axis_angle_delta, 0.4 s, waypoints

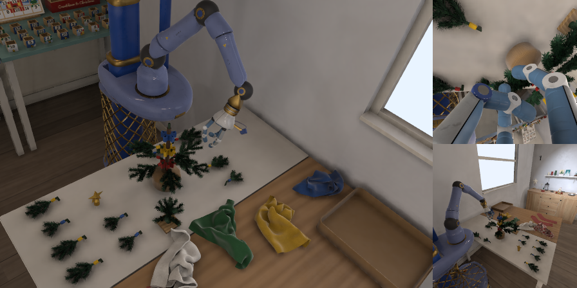R 493 -21 168, -7 -49 -87, -3 -87 49, 28, tips 0 28 102, 16 10 146, -16 9 147. Base. Camera 1249 -849 1211, -48 55 -68, 67 74 13

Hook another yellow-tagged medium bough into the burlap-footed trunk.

position: 0.5 2.2 -8.8; rotation: 0.49 -0.73 -0.47 2.6; thumb: 0.0 0.0 -0.1; index: 0.0 0.0 0.0; middle: 0.0 0.0 0.0
base: 0.0 0.0 0.0
